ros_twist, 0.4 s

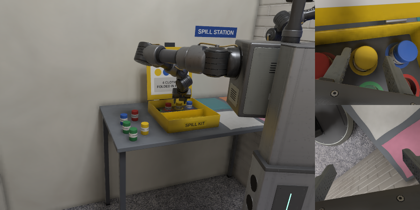R 410 -109 1101, 0 0 -100, 100 -8 0, 110. L 580 339 873, 65 2 -76, 3 -100 0, 54. Base. Camera -846 469 1340, 94 1 -33, 2 -100 4

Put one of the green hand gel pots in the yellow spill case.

right_twist: {linear: {x: 0.000, y: 0.000, z: 0.000}, angular: {x: 0.00, y: 0.00, z: 0.00}}
right_gripper: {position: 0.110}
left_twist: {linear: {x: -0.078, y: 0.038, z: 0.131}, angular: {x: -0.01, y: 0.07, z: 0.04}}
left_gripper: {position: 0.054}
cmd_vel: {linear: {x: 0.000, y: 0.000}, angular: {z: 0.000}}
